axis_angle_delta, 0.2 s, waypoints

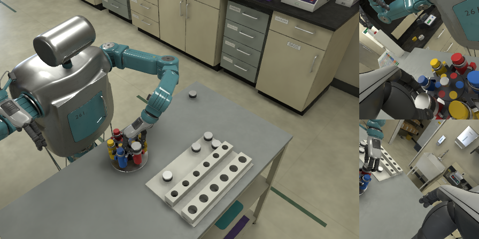R 299 -314 322, 0 0 -100, 100 -1 0, 96, tips 15 -12 123, 21 106 124, 4 106 125. L 478 -45 139, 0 -1 -100, 42 91 -1, 31, tips 16 -23 124, 21 -69 126, 4 -69 125. Base. Camera 1035 -569 1016, -40 59 -70, 83 56 1

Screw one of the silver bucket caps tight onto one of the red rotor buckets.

right position: 0.0 0.0 0.0; thumb: 0.0 0.0 0.0; index: 0.0 0.0 0.0
left position: 0.0 -0.1 -0.1; rotation: -0.29 -0.26 -0.92 0.8; gripper: 1.7; thumb: 0.1 -2.8 -0.9; index: -0.1 2.0 -0.6; middle: 0.1 0.8 -0.2
base: 0.0 0.0 0.0
